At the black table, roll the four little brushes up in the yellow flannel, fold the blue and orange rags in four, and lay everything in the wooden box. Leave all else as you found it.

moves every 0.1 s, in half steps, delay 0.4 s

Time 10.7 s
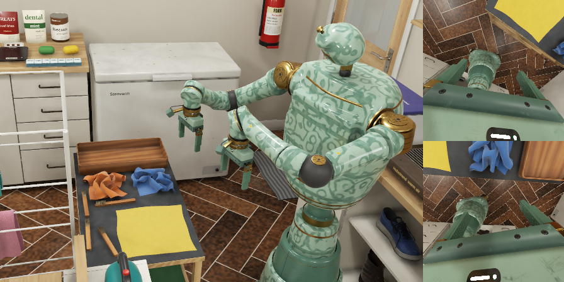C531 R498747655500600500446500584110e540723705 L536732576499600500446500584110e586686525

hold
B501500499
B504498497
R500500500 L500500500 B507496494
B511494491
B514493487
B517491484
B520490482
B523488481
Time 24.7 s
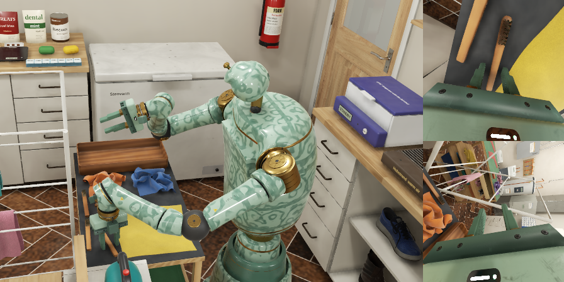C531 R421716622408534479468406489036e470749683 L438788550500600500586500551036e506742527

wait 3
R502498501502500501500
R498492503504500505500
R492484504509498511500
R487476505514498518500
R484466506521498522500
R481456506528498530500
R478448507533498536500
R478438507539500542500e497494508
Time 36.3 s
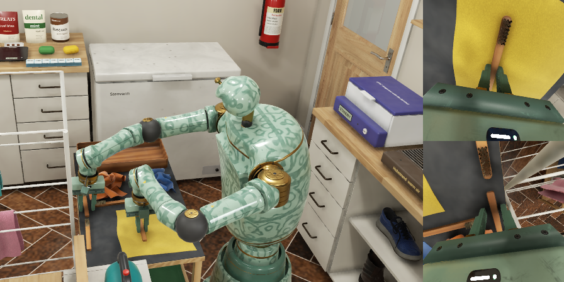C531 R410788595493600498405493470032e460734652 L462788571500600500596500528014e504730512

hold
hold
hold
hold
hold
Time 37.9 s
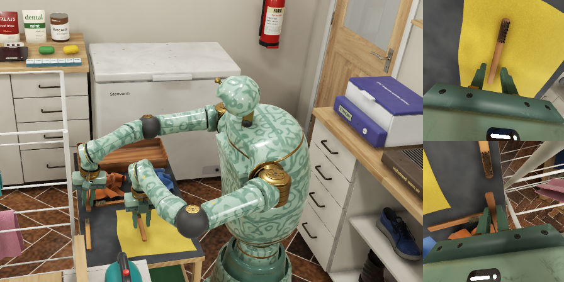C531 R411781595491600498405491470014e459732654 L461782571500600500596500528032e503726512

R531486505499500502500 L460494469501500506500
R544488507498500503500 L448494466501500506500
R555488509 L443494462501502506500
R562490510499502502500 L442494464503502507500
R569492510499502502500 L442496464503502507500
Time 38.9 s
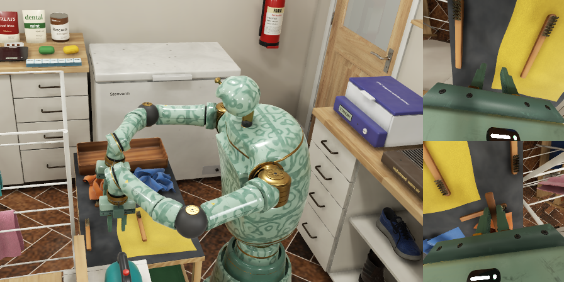C531 R431772598484599495405483472014e456726670 L441777557494600503597505526032e503727513

R552504486499500504500 L464512489502500504500
R553506474 L467514491
R553508467498498503500 L470512494502502504500
R552510458 L477510494
R549512456499500502500 L483508496
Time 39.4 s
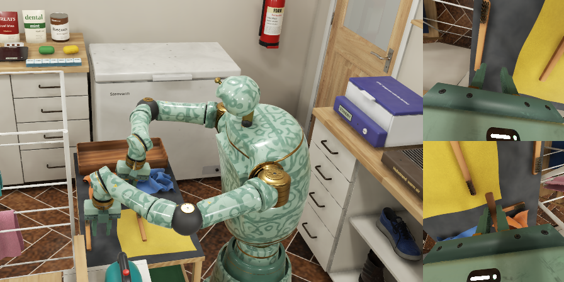C531 R447771598481598495406480473014e456723673 L430779552491600505597507525032e500729518

R541514456498500503500 L490502497
R532514459498500503500
R526514460
R522514462499500502500
R518516464
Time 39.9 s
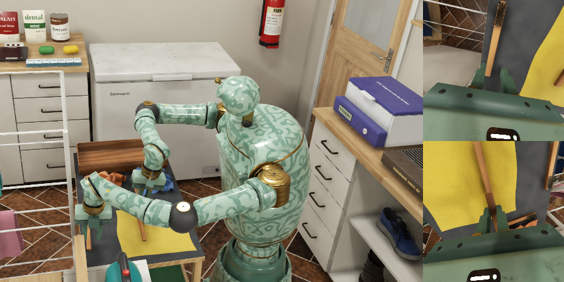C531 R461775587477597494407477473014e457722660 L423782550490599506597508524032e497732523

R516518464
R514516466499500502500
R512516469
R510512475
R508508481
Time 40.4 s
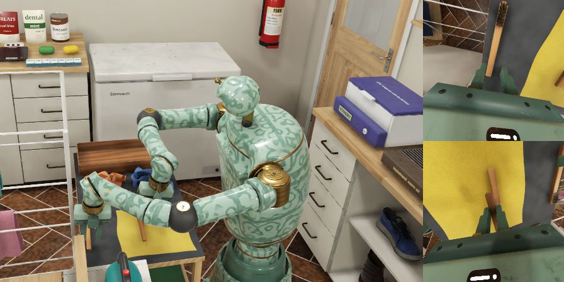C531 R466779577476597493407476473014e459723651 L423782550490599506597509524032e497731523

R507504490
hold
hold
hold
R500500500 L500504500
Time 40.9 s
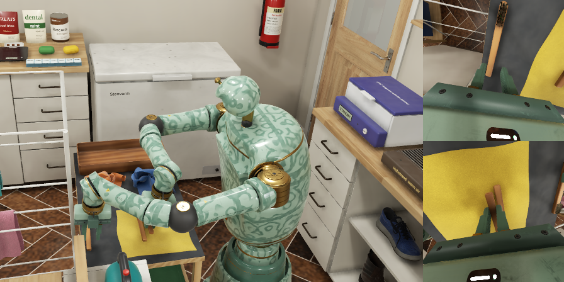C531 R468783570476597493407475473014e462726644 L423782550490599506597509524032e497731523

R500504500 L498508499
R500506500 L497510500
R500506500 L496512499
R500508500 L496512499
R500508500 L496514499498500499500
R500508500 L496512499
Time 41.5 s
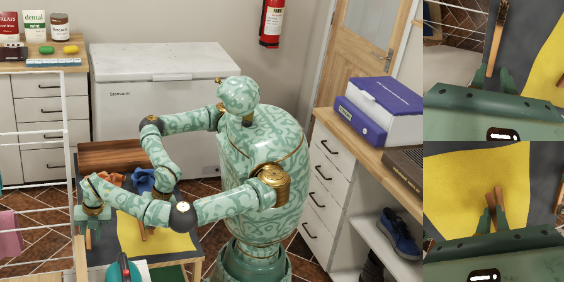C531 R468783570476597493407475473014e462726643 L423783550490599506597509524032e497732524

R499506502 L497512498
R500504500 L498508499499500502500
R500504500 L498506499
hold
L500502500
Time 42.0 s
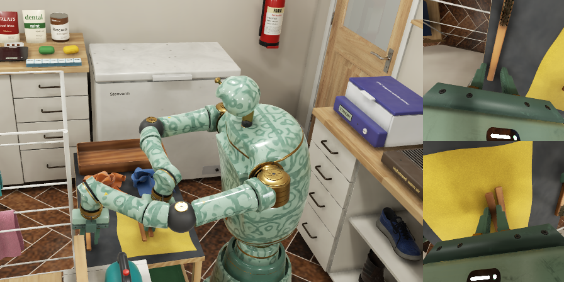C531 R468785570476597493407475473014e462728643 L421786550490599505597508524032e496734526

hold
hold
R500500500500500500510 L500502500500500500468
R500498500500500500508
hold
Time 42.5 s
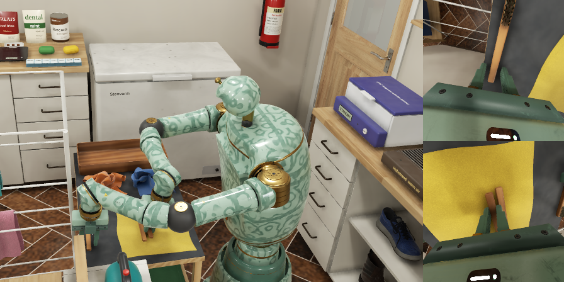C531 R468786570476597493407475473014e462729643 L421788550490599505597508524032e496734527

hold
R502500501
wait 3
R502490501500498500500 L503494500
R503480502501498498500 L504486501
R503472502502496497500 L507476500
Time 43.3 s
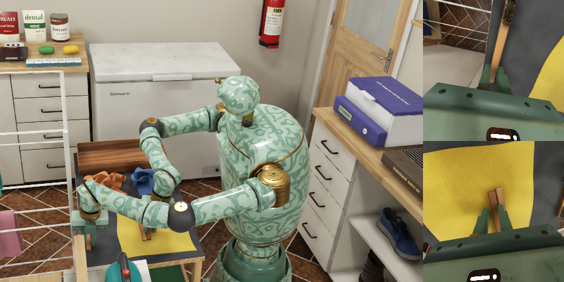C531 R468787570476597493407475473022e462729643 L421788550490599505597508524014e495734527

R504468505503496495500 L509470501
R503472507503496495500 L509470501
R501476506502494497500 L509472501
R499482509502490497500 L509476501
R495486514503488495500 L510480500
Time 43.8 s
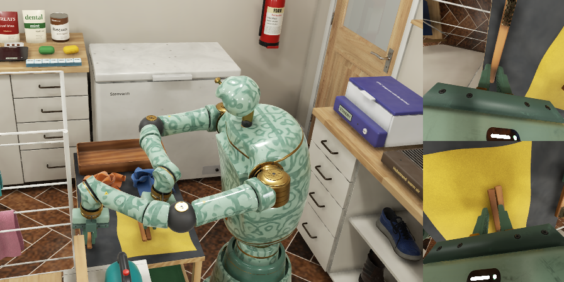C531 R468782571478597494407477471022e462726643 L422784550490599505597509524014e496733525

R490490520505484496500 L512486501
R487492528505480496500 L513490499
R483492534506474495500 L516490499501498498500
R479490539508472496500e489512536 L517490500
R477492543508470496500 L518492498
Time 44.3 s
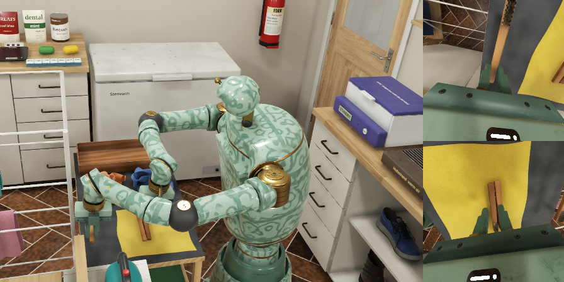C531 R468777573482598495409482463022e461723646 L424778550490599505597509524014e497730523

R478492545508466496500 L518494498501500498500
R476494547507464497500 L520496500
R474494547505462496500 L523496499500498497500
R474494547506462495500 L524498500
R473494545505464496500 L528500503501500498500
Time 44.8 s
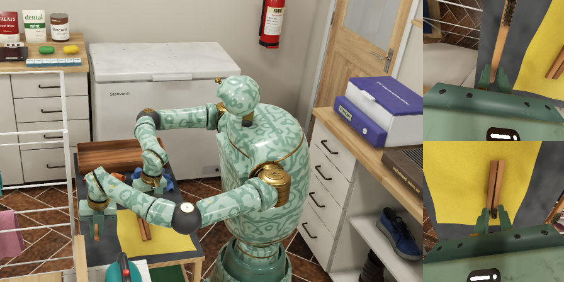C531 R462775585488599497423489437022e458726657 L428776550491599505597508525014e500729518

R475498541505464496500 L532502503502500497500
R478498538505464496500 L537502504
R481498533505466496500 L541502505
R483498527504466498500 L544504504501500496500
R485500521504468498500e501520513 L545506505
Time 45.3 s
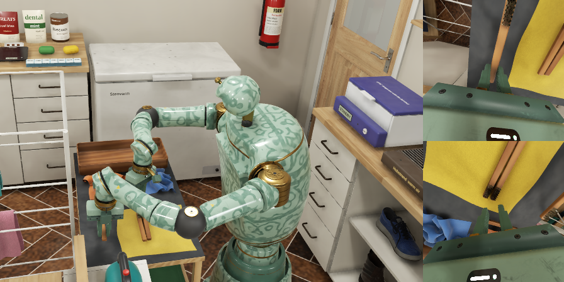C531 R455774596492600497447494416022e456729667 L434776550492600506596506526014e502729514

R484502518504468498500 L546506508502498497500
R486508517501468498500 L549506508502498497500
R487510515501468498500 L549506508501500496500
R487514515502466497500 L547506506
R488516514504466498500 L544506507500500497500
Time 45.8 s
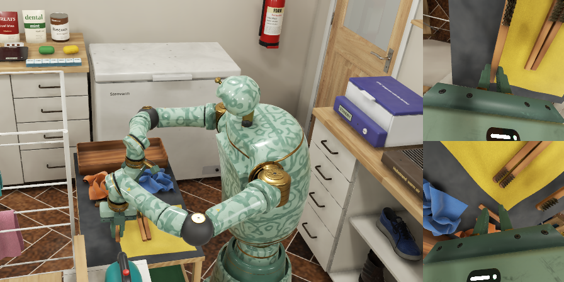C531 R450774603496600499476498403022e456733674 L445778551494600506596504526014e507729508

R489516512501468498500 L543506506
R489516512500470500500 L540504506502500497500
R489516512501472498500 L537504507
R491514509501476498500 L533504506
R493510507500480500500 L525504503500498497500
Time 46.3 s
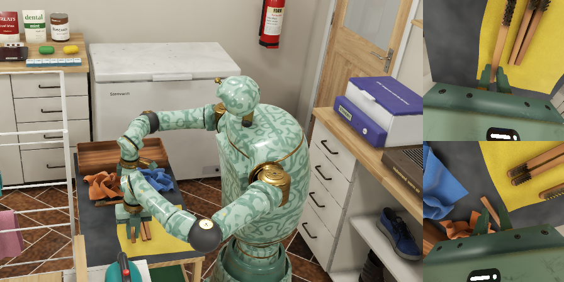C531 R446777607499600500507500400022e457738676 L457780553496600507596502527014e513729502

R495508507500486500500 L519502504
R498504503500492500500 L510500503
hold
hold
hold
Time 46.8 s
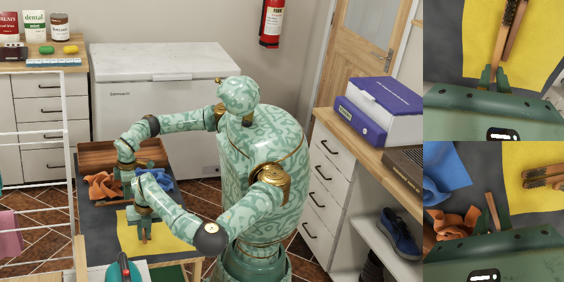C531 R443781610500600500531500405022e458744678 L466781554498600507596500528014e517729498

R502502501500500500508 L502500501
R502506501 L502504501
R502512501 L503506500
R500514500 L501506498
R500512500 L500506500
R503512500 L502508501
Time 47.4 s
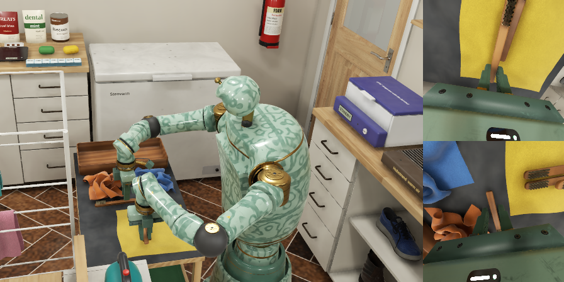C531 R443782610500600500532500405030e458745678 L467781554498600507596500528014e517730498

R503514500 L502508501
R502512501 L502506501
R500510500 L500504500
R500508500 L502504501
Re502510497
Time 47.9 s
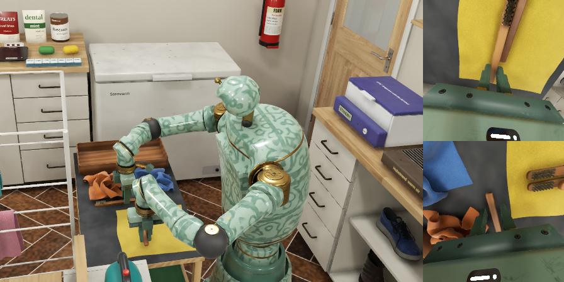C531 R443785610500600500532500405030e459748678 L467783554498600507596500527014e517731498

hold
hold
hold
R502498501500500500470 L500498500500500500516
hold
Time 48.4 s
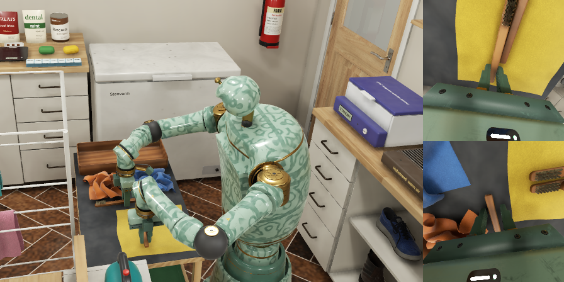C531 R443788610500600500532500405030e460750678 L467785554498600507596500527014e517732498

hold
hold
hold
hold
R503488500500502500500 L501490498
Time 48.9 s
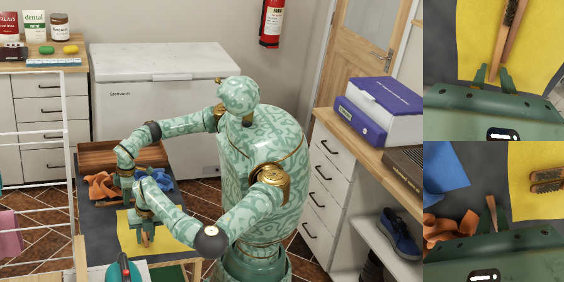C531 R443788610500600500532500405014e460750678 L467785554498600507596500527030e517732498

R503478500500506500500 L501480498
R504470501500508500500 L500470500
R504466501500508500500 L498468499
R506468499500508500500 L497472498
R506474499500510500500 L498478496
R507480497500514500500 L495484494
